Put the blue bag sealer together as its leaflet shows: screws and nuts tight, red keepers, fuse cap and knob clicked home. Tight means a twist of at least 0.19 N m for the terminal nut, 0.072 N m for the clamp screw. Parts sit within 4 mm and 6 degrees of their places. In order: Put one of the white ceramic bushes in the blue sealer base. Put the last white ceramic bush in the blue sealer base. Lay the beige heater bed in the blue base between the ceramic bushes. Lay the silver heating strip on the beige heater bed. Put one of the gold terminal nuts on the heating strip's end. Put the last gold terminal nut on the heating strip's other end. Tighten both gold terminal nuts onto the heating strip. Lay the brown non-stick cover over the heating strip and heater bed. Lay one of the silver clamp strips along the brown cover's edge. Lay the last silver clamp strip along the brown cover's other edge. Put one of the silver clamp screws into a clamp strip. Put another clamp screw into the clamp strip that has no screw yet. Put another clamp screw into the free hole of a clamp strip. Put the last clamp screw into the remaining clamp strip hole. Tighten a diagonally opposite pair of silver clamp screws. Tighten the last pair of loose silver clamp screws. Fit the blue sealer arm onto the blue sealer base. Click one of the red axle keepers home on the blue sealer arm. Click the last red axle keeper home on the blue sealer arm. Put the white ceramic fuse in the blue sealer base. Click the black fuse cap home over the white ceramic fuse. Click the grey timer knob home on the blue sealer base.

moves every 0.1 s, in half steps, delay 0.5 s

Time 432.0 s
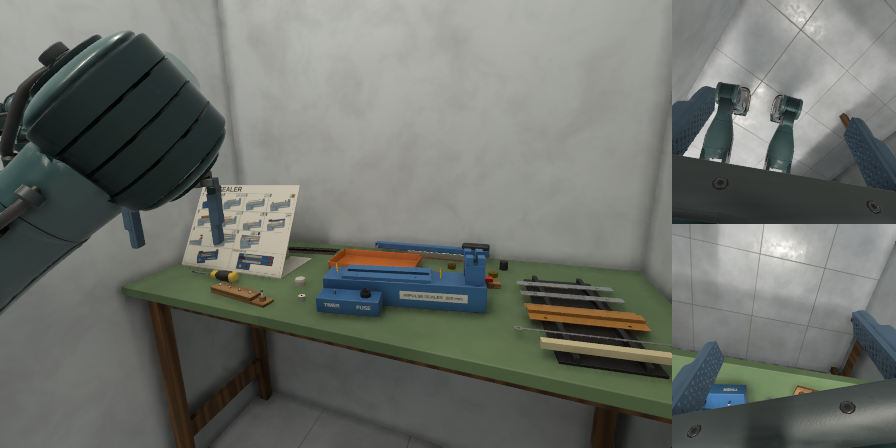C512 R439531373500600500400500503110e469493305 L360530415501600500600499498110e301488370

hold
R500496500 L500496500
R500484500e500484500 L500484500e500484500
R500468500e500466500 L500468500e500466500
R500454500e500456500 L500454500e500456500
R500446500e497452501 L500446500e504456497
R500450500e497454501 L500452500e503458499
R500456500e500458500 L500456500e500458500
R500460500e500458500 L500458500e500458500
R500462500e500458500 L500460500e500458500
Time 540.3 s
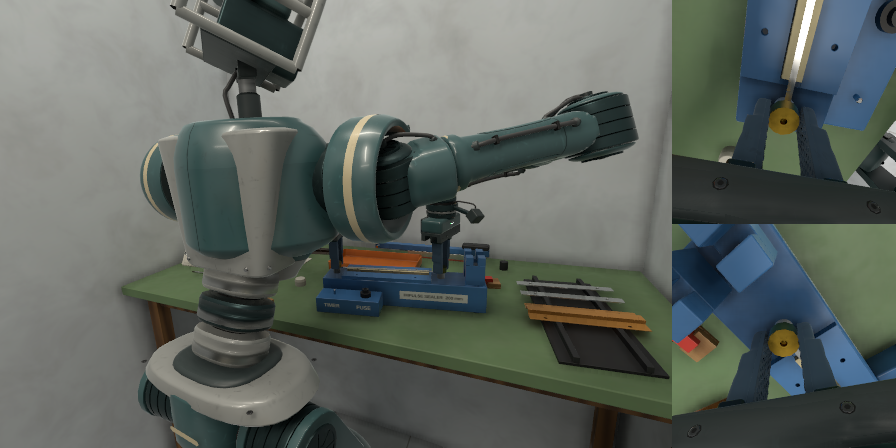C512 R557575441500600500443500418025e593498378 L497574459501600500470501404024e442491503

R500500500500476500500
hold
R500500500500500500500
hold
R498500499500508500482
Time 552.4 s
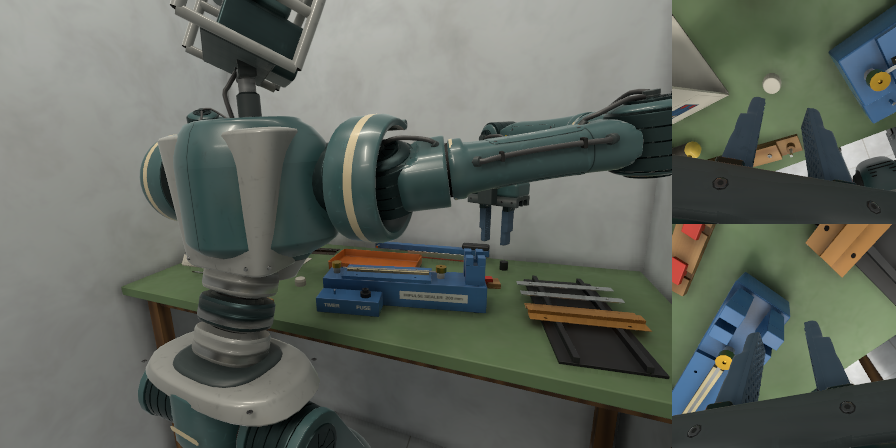C512 R584555428500600500562500421035e591501353 L479551483501600499542499409033e407481502

R571550466501392498500
R571548466501394498500
R568548467500396500500e501500503
R559548471500410500500e502496508 Le503496499
R543546480501434498500
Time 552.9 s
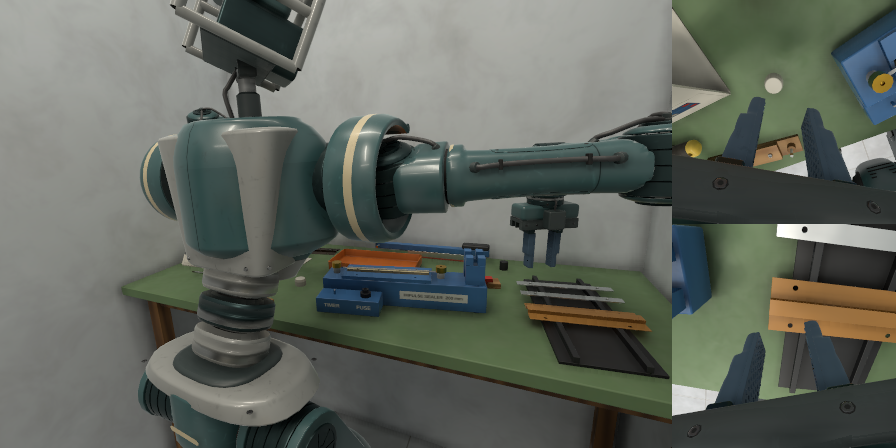C512 R604568418500600500600500510035e589508345 L479551483500600500543500410033e408481502

R525534488501460498500
R509518496
hold
hold
R498500499
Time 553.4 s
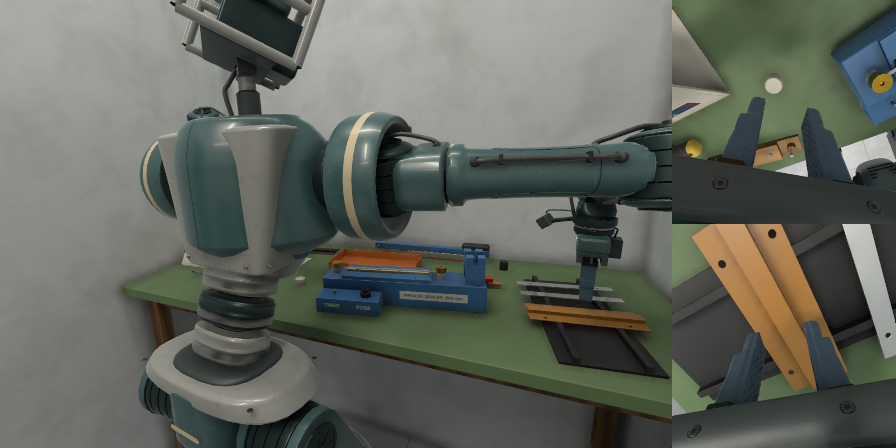C512 R622581409500600499550501586035e589509344 L479551483500600500543500410033e408480502

hold
hold
R502506501
R502514501
R500518500
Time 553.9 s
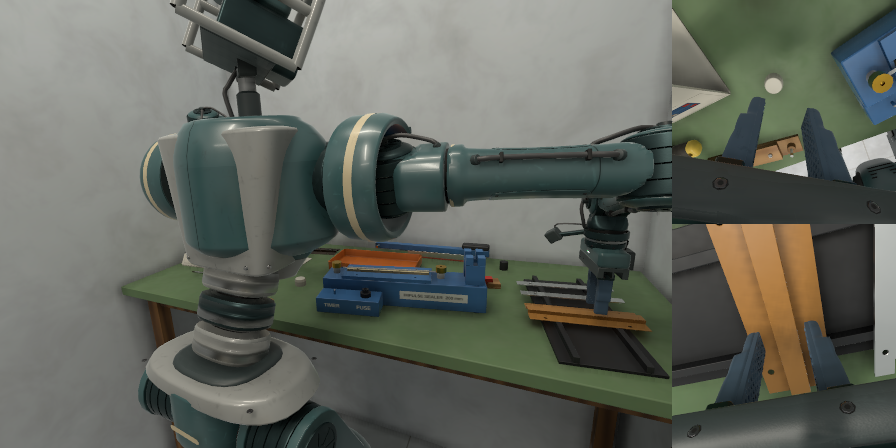C512 R626586407500600500534500594035e590509345 L479551483500600500543500410033e408480502

R500518500
R502514501
R500508500
R500504500
hold
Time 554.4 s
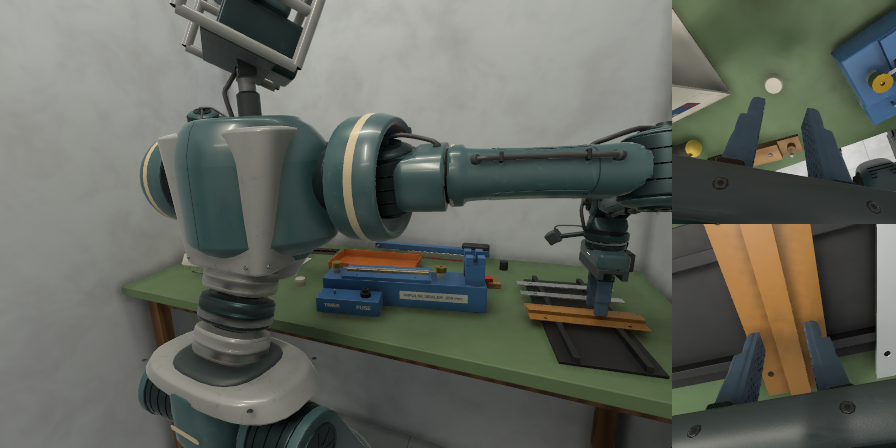C512 R626587407500600500535500594035e590510346 L479551483500600500543500410033e408480502

hold
hold
R500500500498498499465
hold
R500500500500500500500
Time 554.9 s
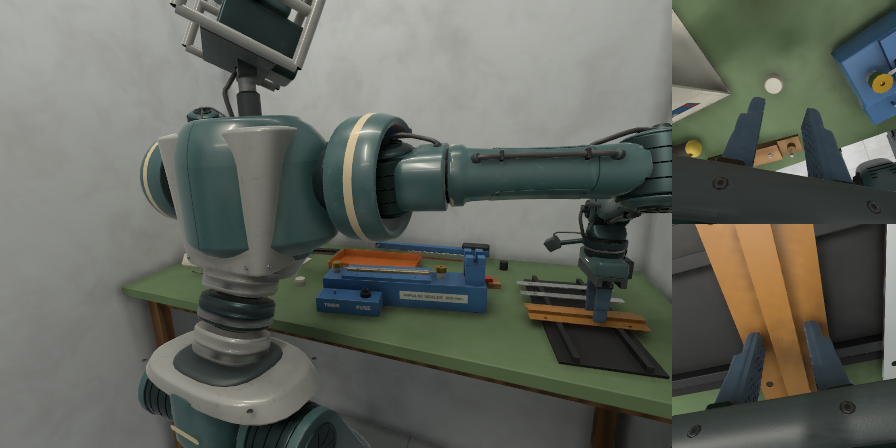C512 R626590407500600500535500594035e590510346 L479551483500600500543500410033e408480502

hold
hold
hold
hold
hold
R500492500
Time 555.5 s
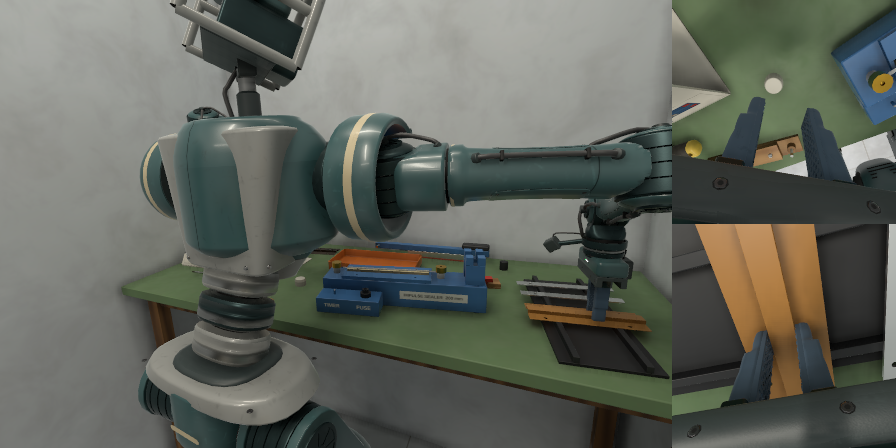C512 R626590407501600499534501594021e590510347 L479551483500600500543500410033e408480502

R497480501
R488456505
R474432511
R457406520500498500500
R444392524
R435388526
R426396530499498502500
R407432540
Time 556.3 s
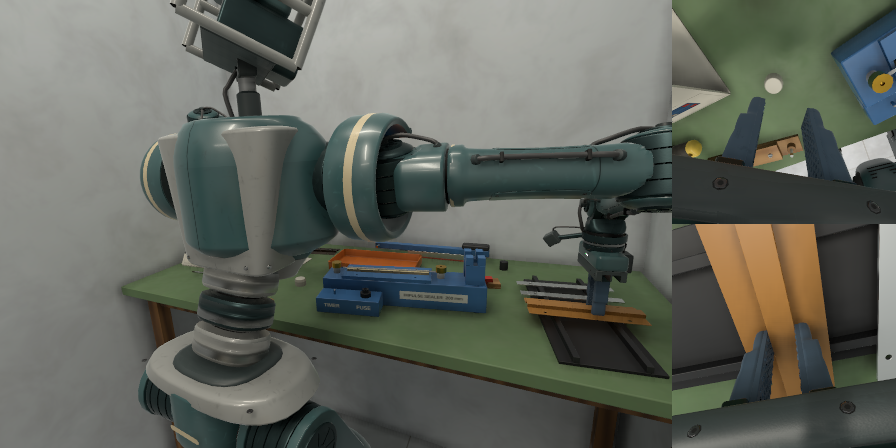C512 R625586408501600499534500594020e589510345 L479551483500600500543500410033e408480502

R386468549499498502500
R377492553499498502500
R374500554499498502500e515472552
R374502554501498503500
R374500554501498503500
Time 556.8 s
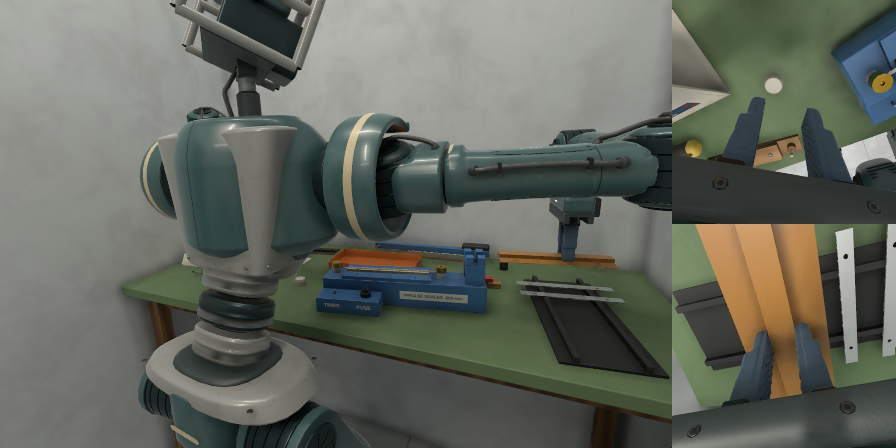C512 R612561414501600500534500594020e588508342 L479551483500600500543500410033e408480502

R373502556501496503500
R373506556e502460608
R377522553e493462617
R383540550
R397558546501498503500
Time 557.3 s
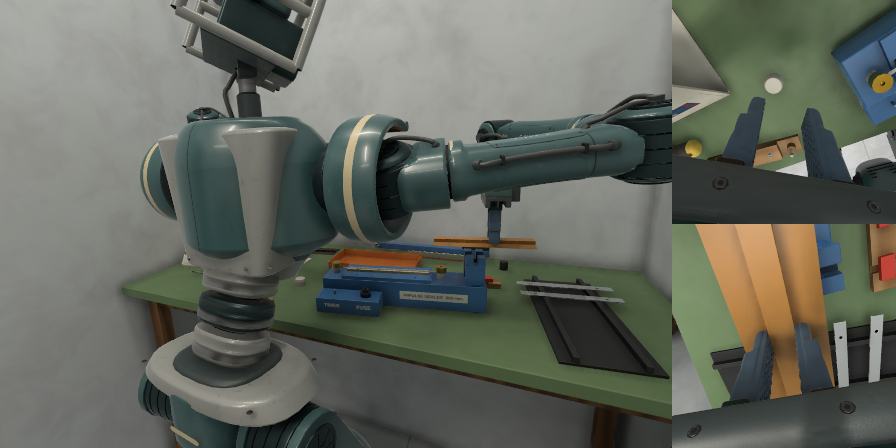C512 R581554427501600500532500595020e592501355 L479551483500600500543500410033e408481502

R413570539
R443570525502498501500
R470558513
R488534505
hold
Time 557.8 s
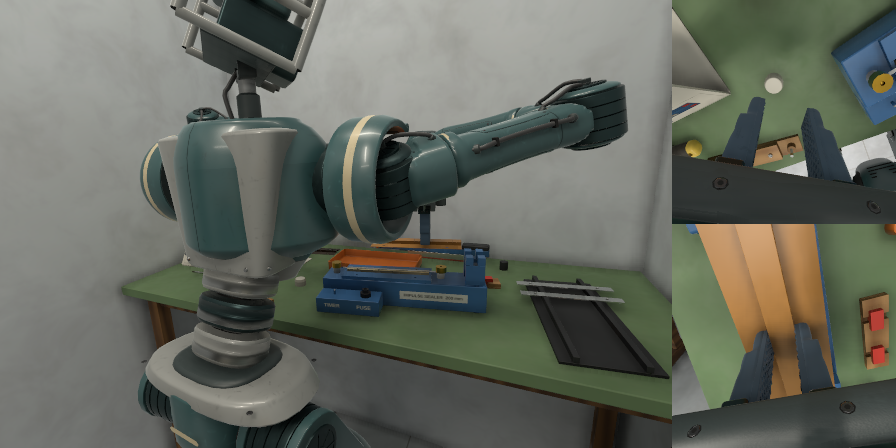C512 R545558442501600500530500595020e591493384 L479551483500600500543500410033e408481502

hold
hold
R499502502499500502500
R499506502
R499506502
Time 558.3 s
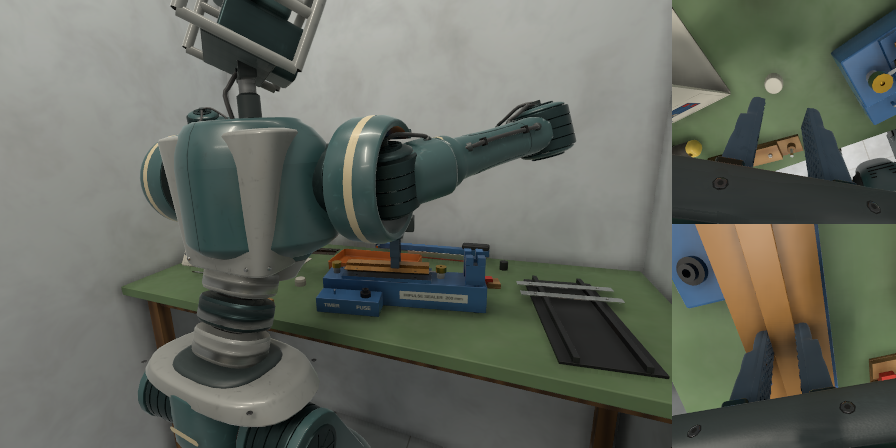C512 R532573448500600500528500596020e587498401 L479551483500600500543500410033e408481502

R500506500
R500508500
R500510500
R500510500
R500508500
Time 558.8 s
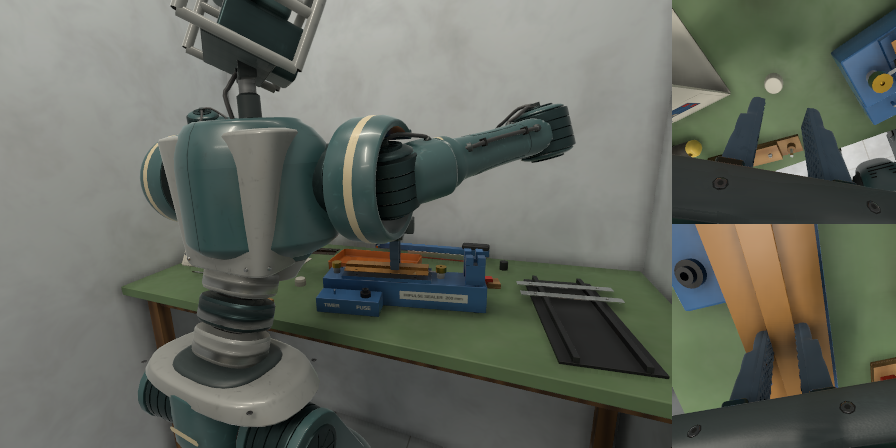C512 R532574448499600500529500596020e587498402 L479551483500600500543500410033e408481502

hold
hold
hold
R500502500500500500511
hold
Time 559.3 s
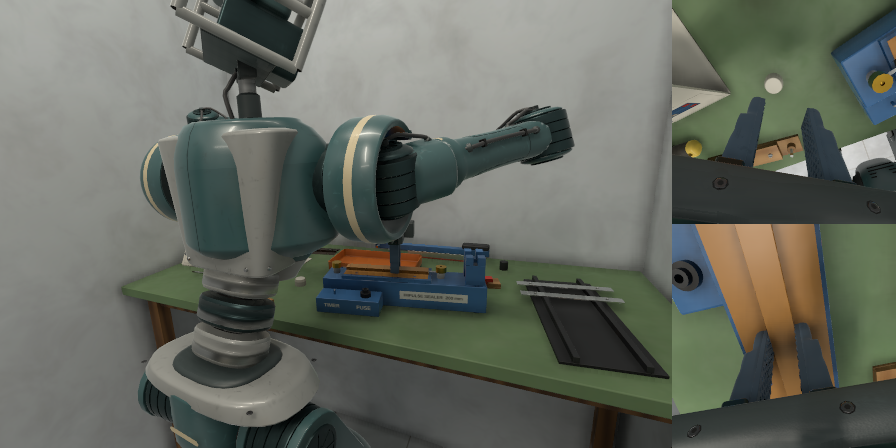C512 R532576448499600500528500596020e587499402 L479551483500600500543500410033e408481502

hold
hold
R500494500
R500484500
R513470501500512500500
R538456498500536500500e511474460
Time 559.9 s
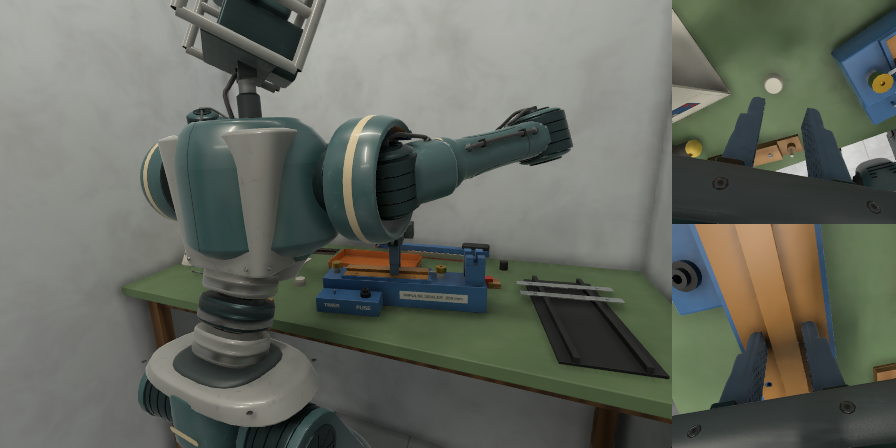C512 R532577448500600500528500596031e587500403 L479551483500600500543500410033e408481502

R568448496500566500500
R595444498500592500500
R613444498500608500500
R616446497500612500500e509488425
R616458497500612500500e505494441
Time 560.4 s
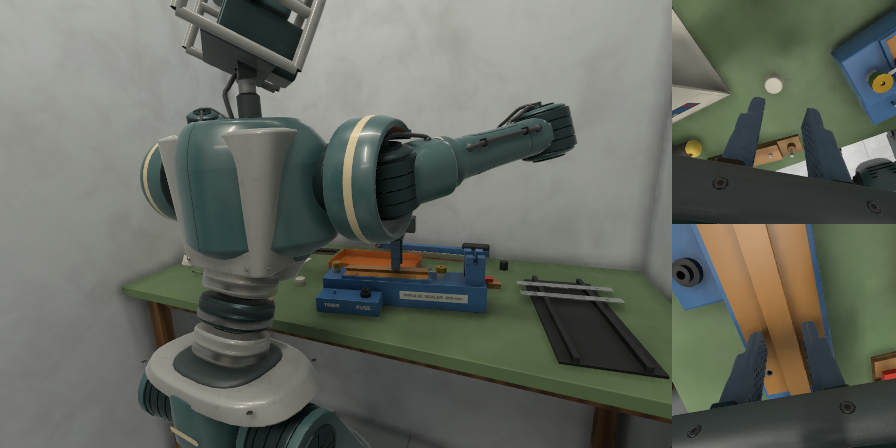C512 R533573449500600500532500595031e588498401 L479551483500600500543500410033e408481502

R617476498498612499500e505504455
R618500497498612499500e503508465
R617524498498612499500e503512479
R617544498499612497500e504518489
R616562497499610497500e504522500
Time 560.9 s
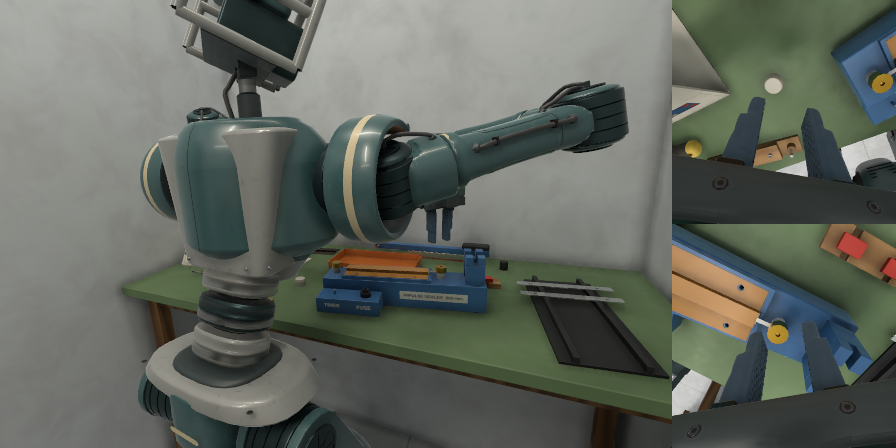C512 R558558448499600500592501539031e592494381 L479551483500600500543500410033e408481502

R615572499499610497500e504526509
R615576499499608497500e504528523
R610574499499604497500e502526533
R603570500499600497500e500526541
R584564501501582498500
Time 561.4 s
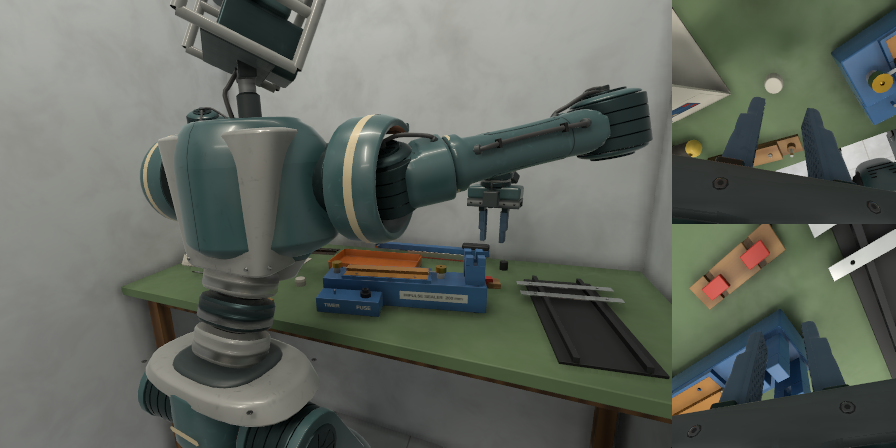C512 R593562447499600500573500431031e593497373 L479551483500600500543500410033e408481502

R556556501501554498500
R530540503499528497500
R510518503
R502506501
R500500500501500498500
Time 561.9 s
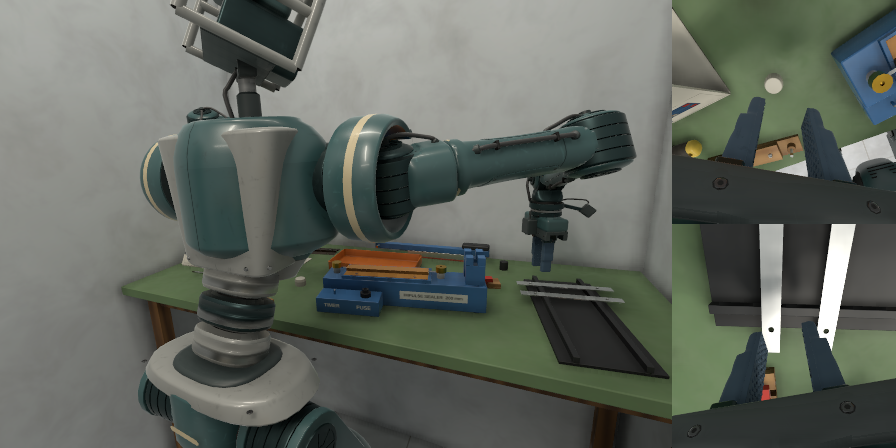C512 R622581446500600499484499401031e594503379 L479551483500600500543500410033e408481502

hold
hold
hold
R499510502
R498518504500498500500
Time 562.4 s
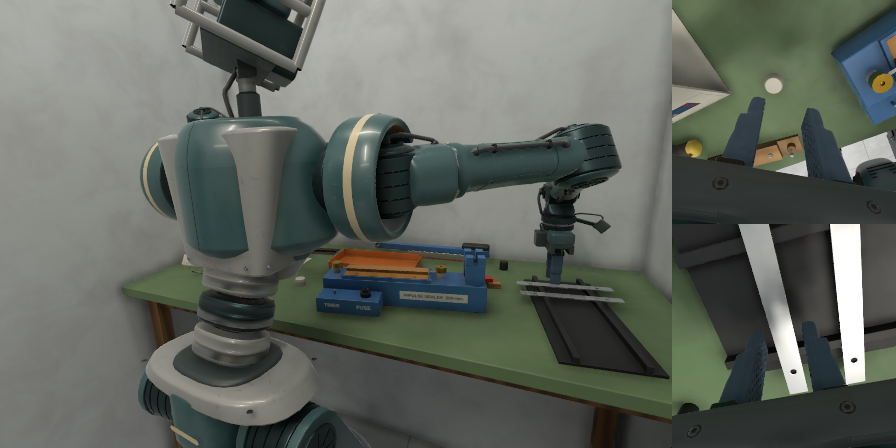C512 R628588446500600499466499406031e593508385 L479551483500600500543500410033e408481502

R498520504
R499514502
R502510501
R502508501
hold
hold
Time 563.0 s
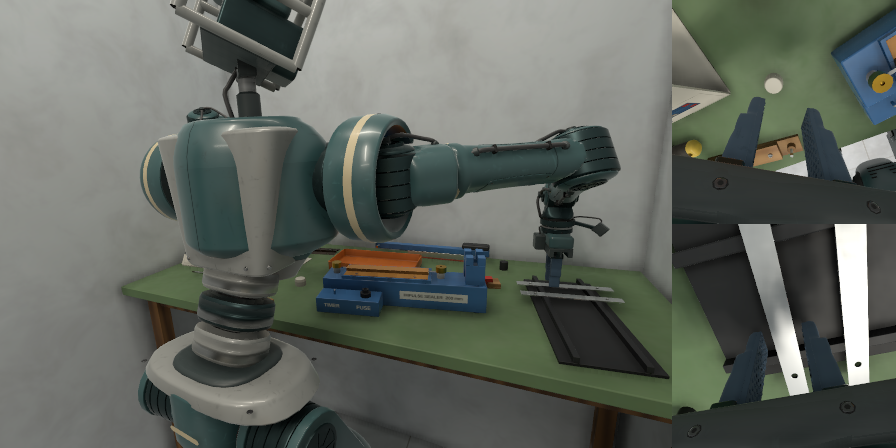C512 R628589447501600499466500406031e593509385 L479551483500600500543500410033e408481502

hold
R498500499500500500469
hold
R500500500
hold
hold
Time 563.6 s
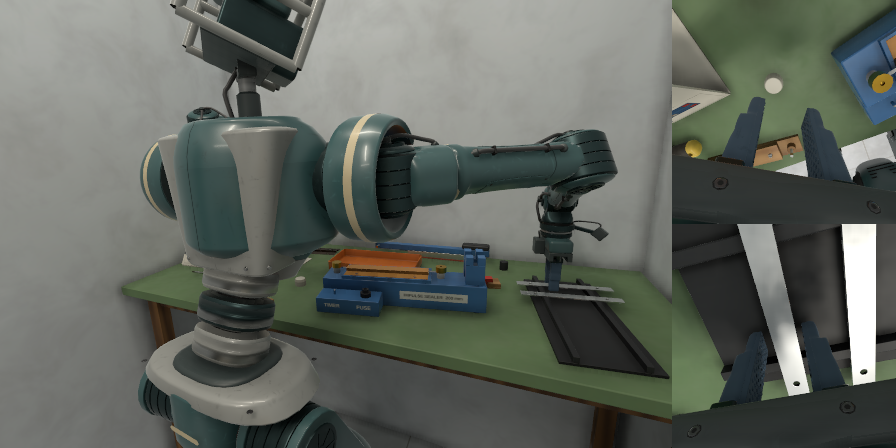C512 R628592447501600499466500406031e593510386 L479551483500600500543500410033e408481502

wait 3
R500492500
R497482501
R478464502499500502500
R457446504496500503500
R428434506492500502500
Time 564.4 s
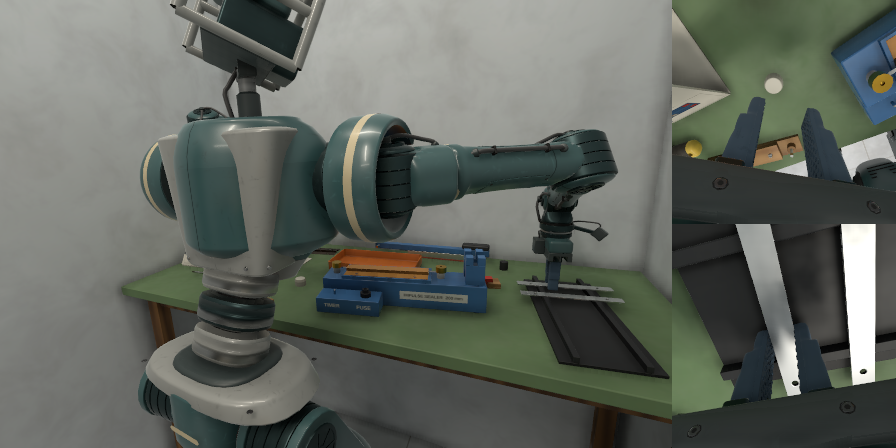C512 R628592447501600499466500406019e593510386 L479551483500600500543500410033e408481502

R408430509491498504500
R398428510491498504500e496458495
R395428508488498505500e493458505
R392428509488498505500e491460513
R391432511488498505500
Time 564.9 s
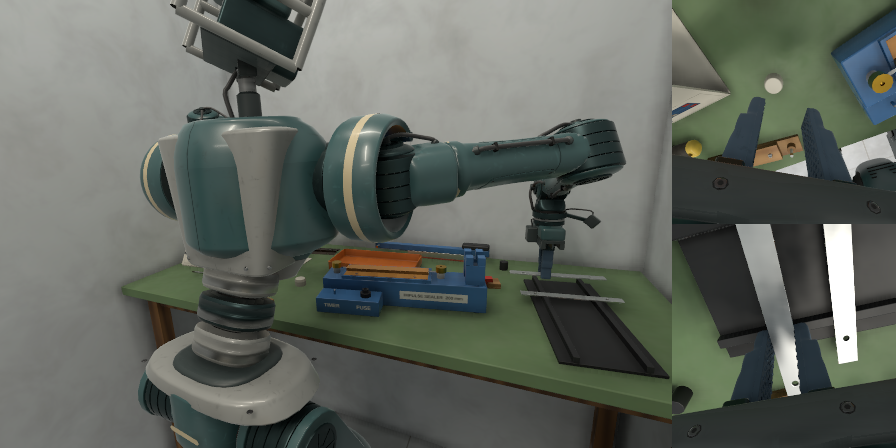C512 R621583447500600498466498406019e593506383 L479551483500600500543500410033e408481502

R386446512488498505500
R379462513488498505500
R374478513488498505500
R374490513487498507500
R371496514487498507500e473482570
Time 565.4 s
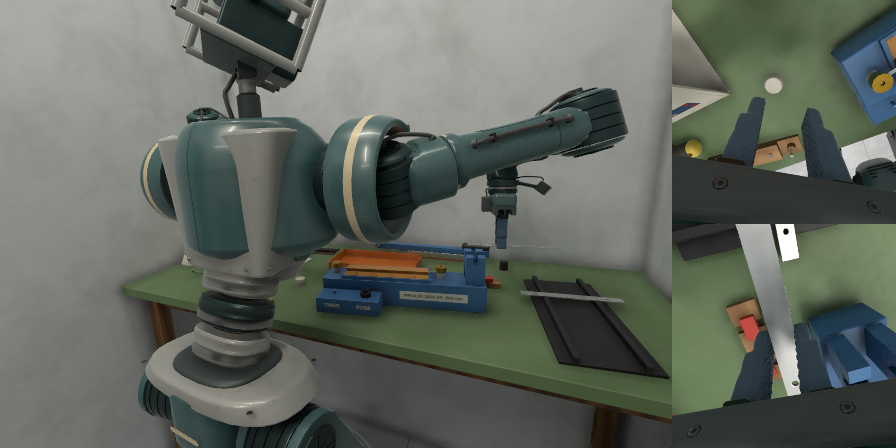C512 R594564450497599489468488406019e592495382 L479551483500600500543500410033e408481502

R373502515488498505500e466480575
R376518514488498505500e463496580
R383538513488500505500
R396554511491500504500
R412562511494498503500
